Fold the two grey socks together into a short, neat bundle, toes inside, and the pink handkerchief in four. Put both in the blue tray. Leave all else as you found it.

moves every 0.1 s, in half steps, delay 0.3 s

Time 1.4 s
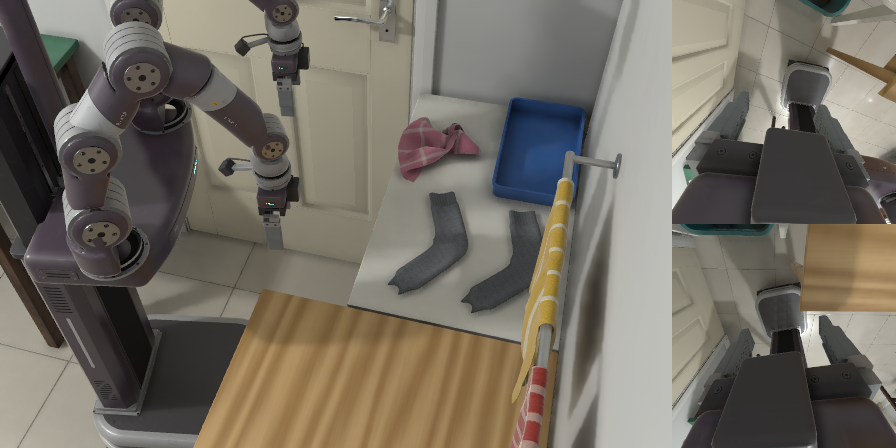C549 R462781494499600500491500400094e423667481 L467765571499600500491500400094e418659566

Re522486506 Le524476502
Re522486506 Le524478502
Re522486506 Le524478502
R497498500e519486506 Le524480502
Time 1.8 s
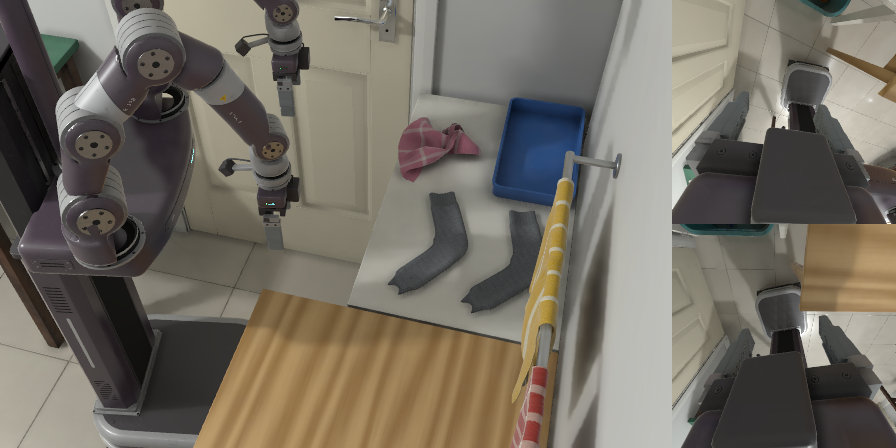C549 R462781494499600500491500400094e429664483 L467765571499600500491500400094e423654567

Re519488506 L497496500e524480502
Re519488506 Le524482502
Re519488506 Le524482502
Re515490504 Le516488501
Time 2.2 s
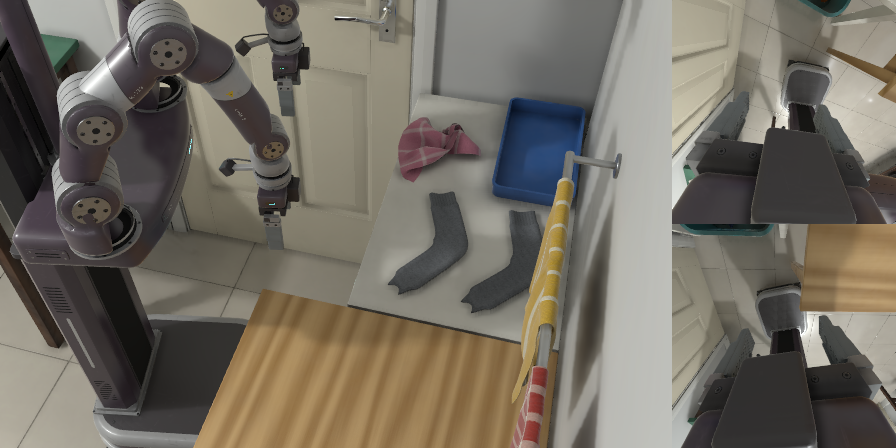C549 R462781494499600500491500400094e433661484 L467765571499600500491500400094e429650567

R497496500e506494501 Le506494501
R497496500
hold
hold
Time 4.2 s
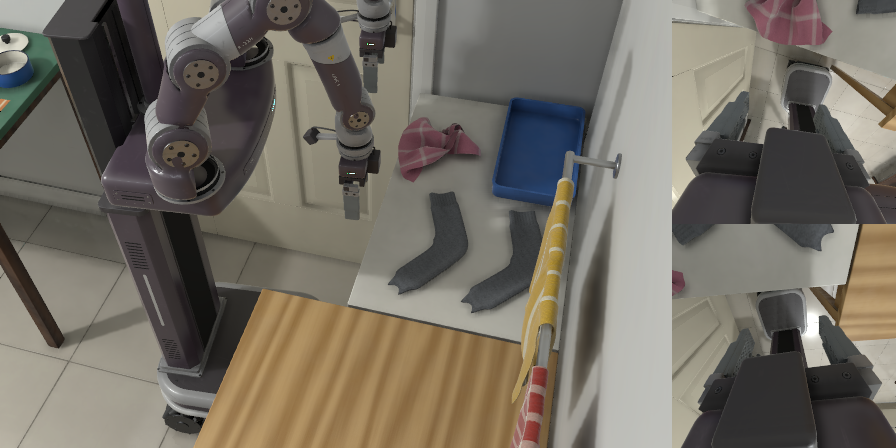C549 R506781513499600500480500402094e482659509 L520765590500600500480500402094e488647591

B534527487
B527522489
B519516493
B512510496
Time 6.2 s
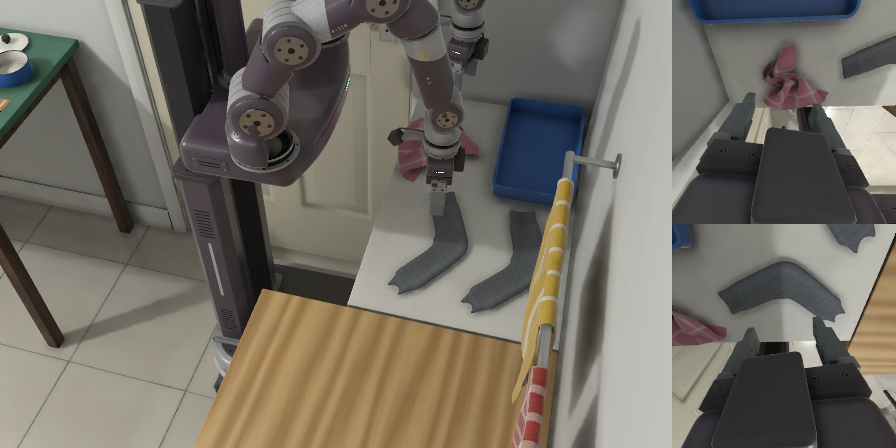C549 R542785509499600500495500400078e514665509 L564774579501600500444500417078e531657588

R542528435497468500500 L548548393495550496500
R540530439497468500491 L546550393495550496491
R540534446499470498500 L542552395495548496500
R540536453498472497494 L538554396493546497494
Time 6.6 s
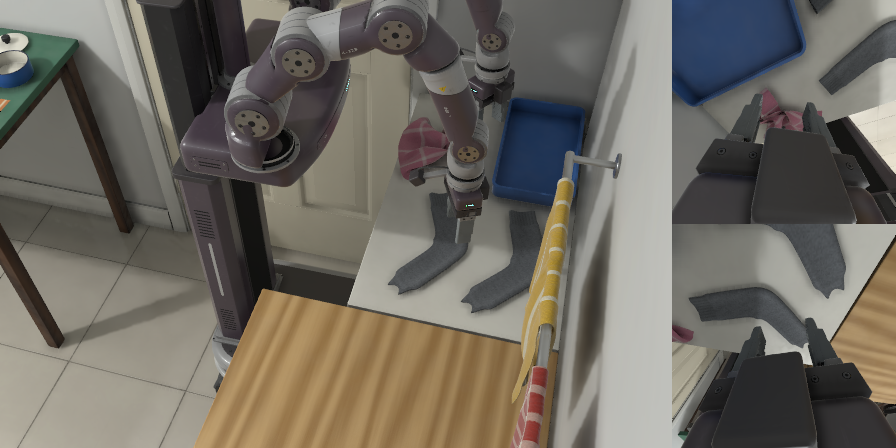C549 R552791494499600501520501402059e520674499 L575784557502600496416500446059e540670575

R539538459498472497500 L537556394493544497500
R537538466499474498492 L532556398493542497492
R533532474499478498500 L527548414495534496500
R525526480499484498500 L521536433496526498500
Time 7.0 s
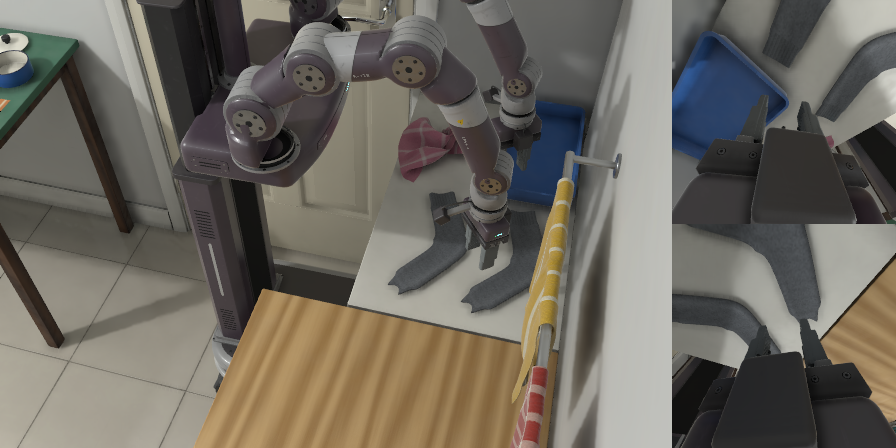C549 R562800482500600500544500410044e526684493 L585798531501600493402499482044e545689562

R513512491499492498500 L511518465496514498500
L502504489
hold
hold
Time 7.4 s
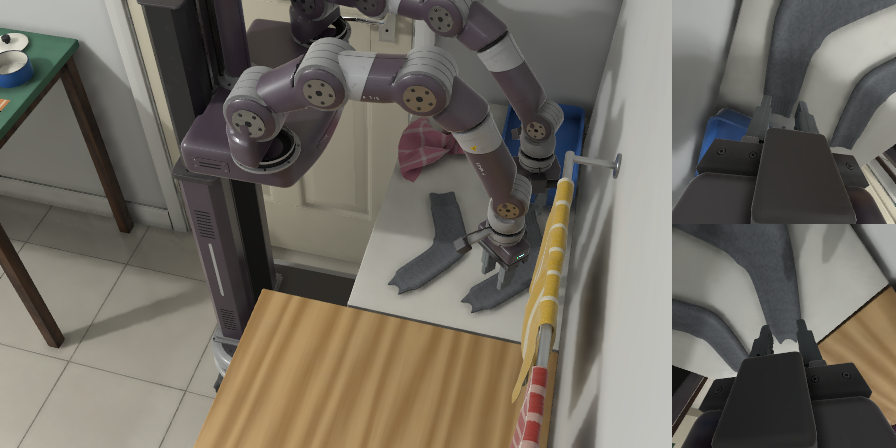C549 R568806477500600501555501416036e529692490 L590806517499600491400500502036e547705556

hold
hold
L500498503
hold
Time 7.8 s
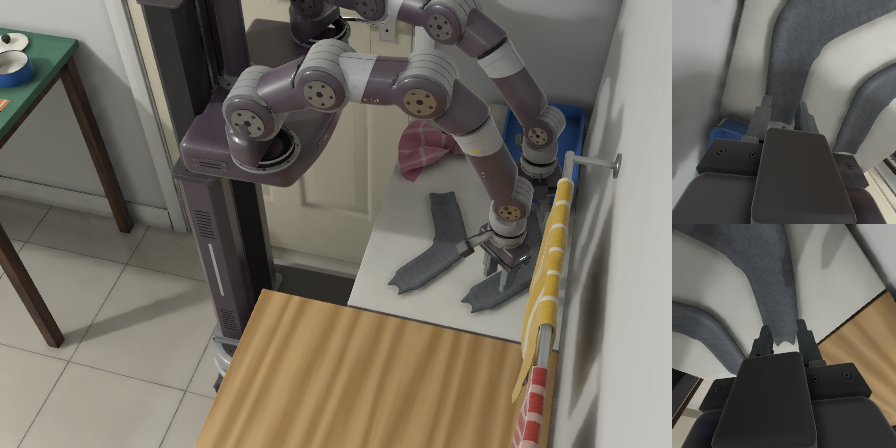C549 R568806477500600500555500416036e529692490 L590806516500599490400500502036e547705556

hold
hold
R495514506 L497512502500504500500
R493532510 L497530502500506500500
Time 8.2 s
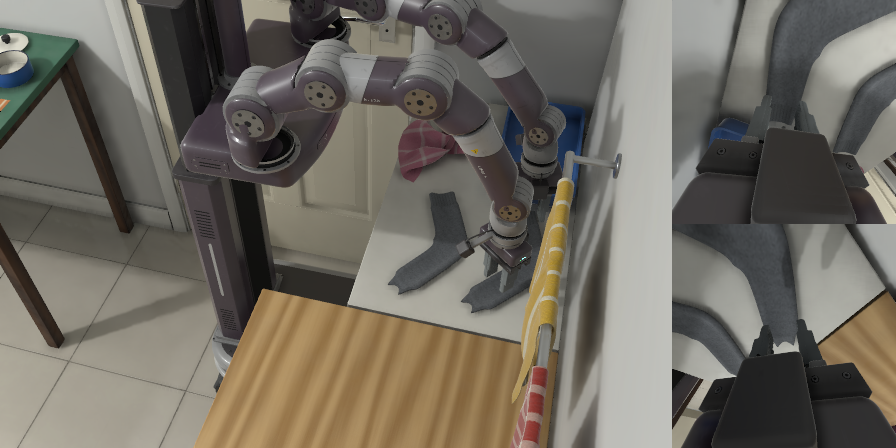C549 R568806477500600500555500416036e529692490 L590806516500599490400500502036e547705556

R495544511 L496542505500504500500
R497548507 L498544504500504500500
R496538505 L497538502
R497524502 L497524502
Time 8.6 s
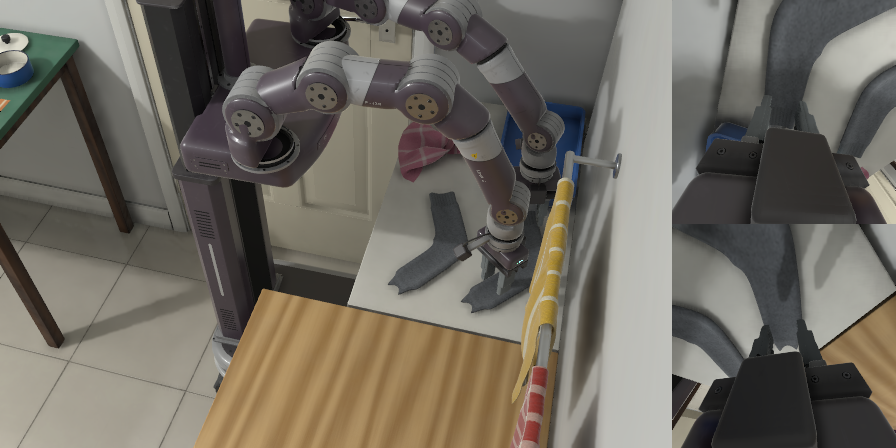C549 R567812479500600500555500416036e530697490 L590812517500599490400500505036e547710556

R498512501 L497510502
L498502501
hold
hold
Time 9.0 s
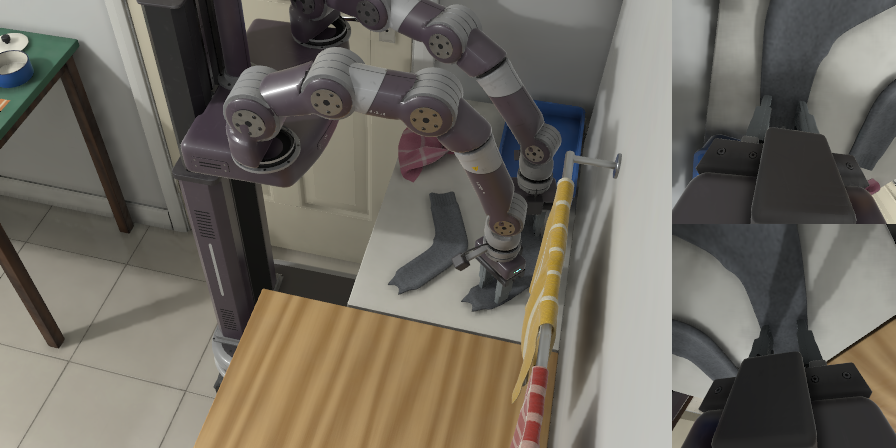C549 R567818479500600500555500416036e531702490 L590818517500599490400500506036e548716555

R499506498 L503500500
R500506497500500500492 L506500501500500500492
R503506493 L508502501
R503506490500500500490 L510502500500500500490
R505506489 L512502499
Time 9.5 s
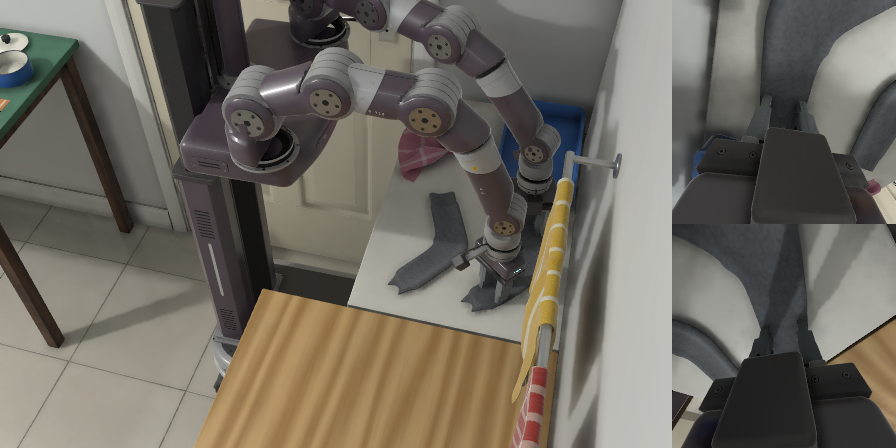C549 R567818479500600500555500416036e531702490 L590818517500599490400500506034e548717555

R505504489500500500491 L510504500500500500491
R503504490500500500491 L510504500500500500491
R501504494500500500495 L507504503500500500495
R500504497
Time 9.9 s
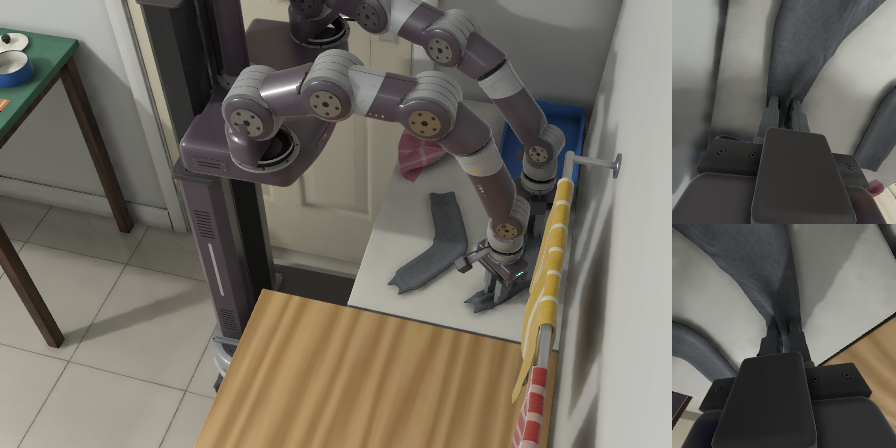C549 R569818477500600500555500416009e531703489 L592818517500600490400500506009e548720556

hold
hold
hold
R497484500498500501490 L500484503
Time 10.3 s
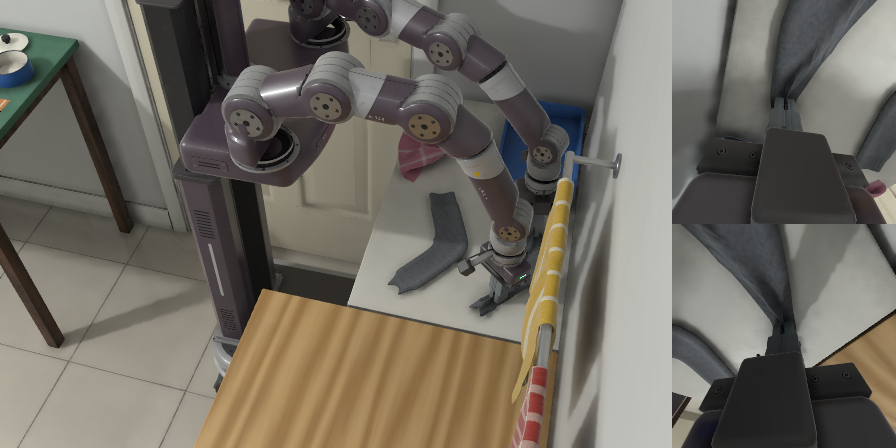C549 R569818476500600501555501416004e531704488 L593818516499599490400500506004e548721556

R496462501 L498462504
R486440505500498500500 L486440508499498498500
R471430514 L467434516
R449452525500496500500 L442452525501496502500
R434482531 L422480532501494502500
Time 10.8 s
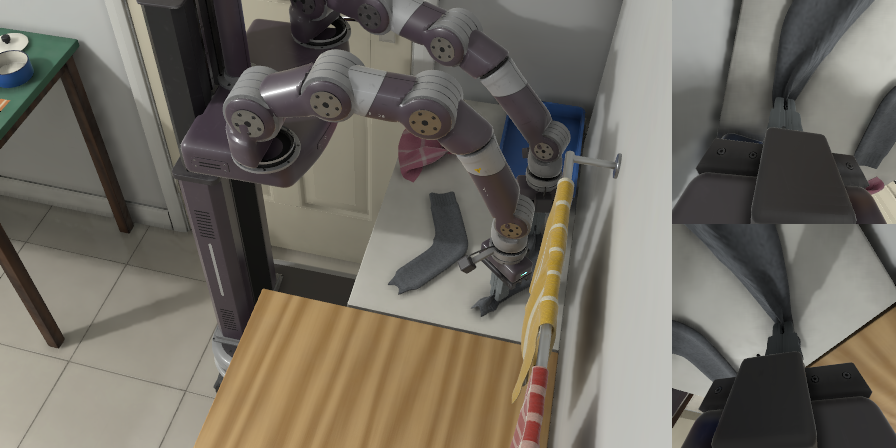C549 R569813476500600500555500416003e529696489 L593813517500599490400500506004e548711556

R427496533500494500500 L413496536501494502500
R424500535501494502500 L411502537501494502500
R424502535500494503500 L413502536501492502500
R424502535498494501500 L413502536501492502500
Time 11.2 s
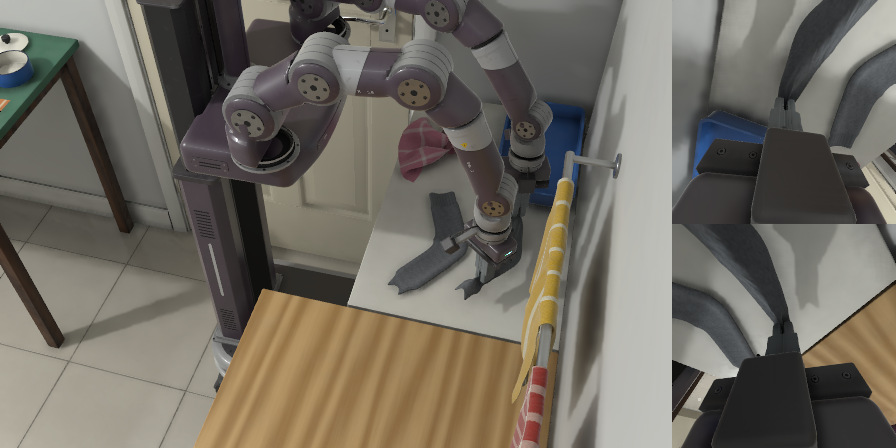C549 R557805481501600500557500418003e525685491 L580805522501599489400501502004e543694557

R429506535500496500500 L414506535500494500500
R434512531501496502500 L422514532500496500500
R455528520501496502500 L449528522501496502500
R478542511 L474540512
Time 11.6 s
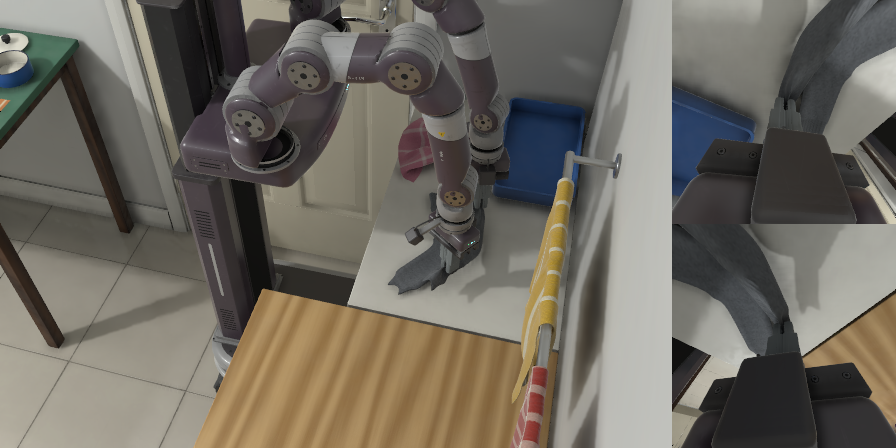C549 R541806488500600500560499420003e521681494 L561806529501599490400501497004e536685556

R494540505 L492540506
R500530503 L497530502
R495516506 L494514502
R493502507499500498510 L488502501499500498510
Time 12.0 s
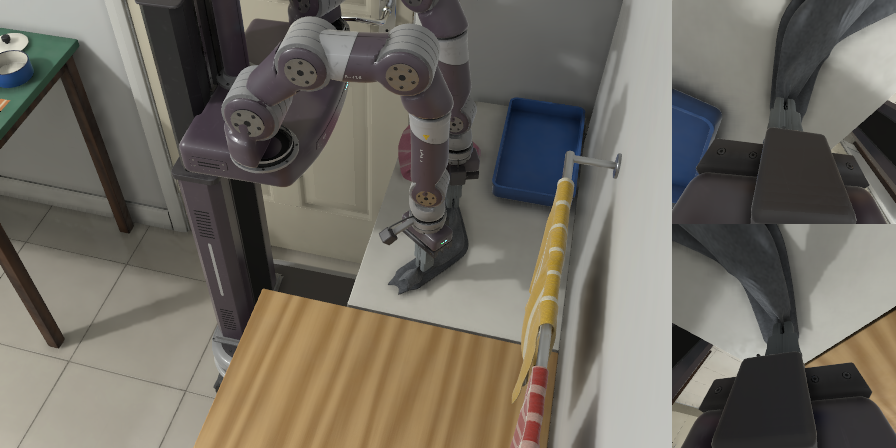C549 R533813491500600500562500421003e523687494 L551813533501600490400500494004e535690555

R490498510499500498507 L486498501499500498507
R489498513500500500529 L484498502498500501528
R492498513 L486498501
R493498510 L490498500500500500500
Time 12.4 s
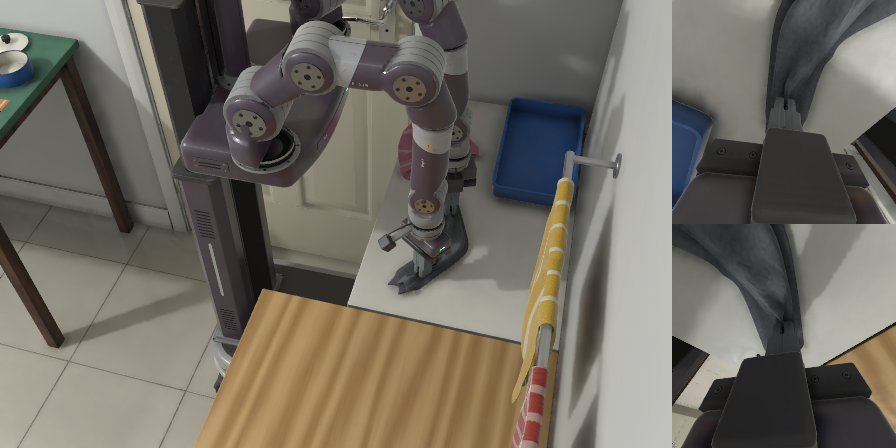C549 R532816492500600500562500421013e524689495 L550816533501599490400501495014e534692554

L493500500
hold
hold
hold
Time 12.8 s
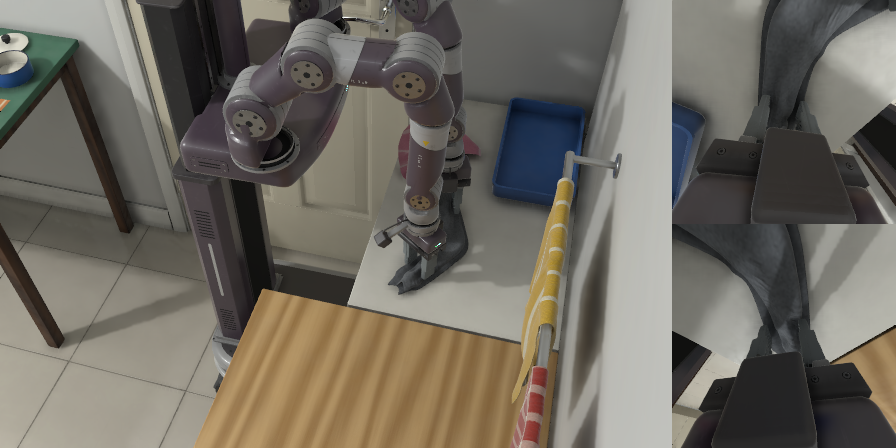C549 R530816494500600500562500421040e524689496 L548816533501599490400500495040e533692554

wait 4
L497498502
hold
hold
hold
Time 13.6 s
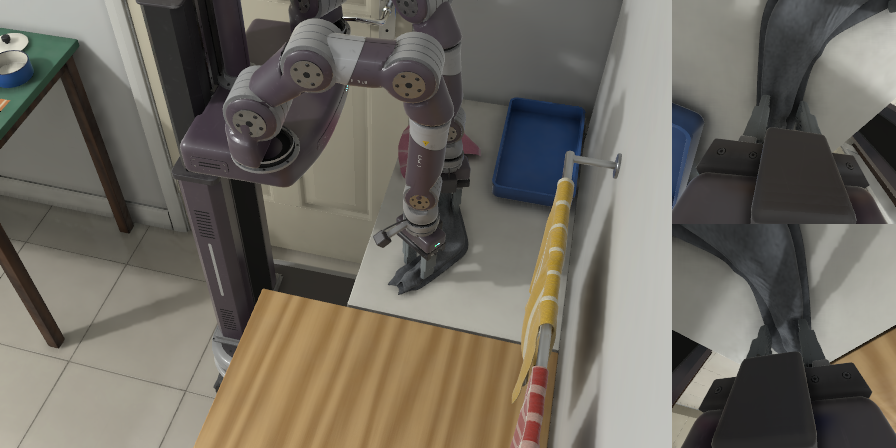C549 R530816494500600500562500421040e524689496 L547816533501599490400500494040e532692554

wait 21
R500478503 L498478501
R494456499500502500500 L497458500
R479440481500512500500 L489444488502494499500
R462436461500524500500 L480444475503488498503
R444448437500536500500e434452454 L471458457503484498500
